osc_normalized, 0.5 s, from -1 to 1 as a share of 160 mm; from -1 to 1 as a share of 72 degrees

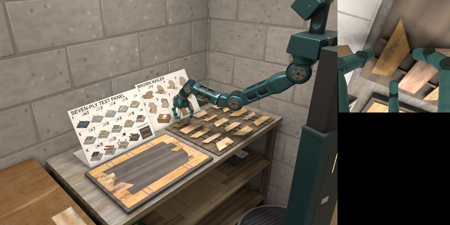R 593 325 50, 0 0 -100, -97 -25 0, 74, tips 0 -46 152, 39 22 152, -39 22 152. Base. Camera -765 1122 867, 80 -42 -44, -48 -88 -3

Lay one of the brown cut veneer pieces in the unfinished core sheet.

[0.050, 0.120, -0.038, 0.029, -0.012, 0.000, 0.00, 0.000, 0.000, 0.000, 0.000, 0.000, 0.000, 0.000, 0.000, 0.000, 0.000, 0.000, 0.000]
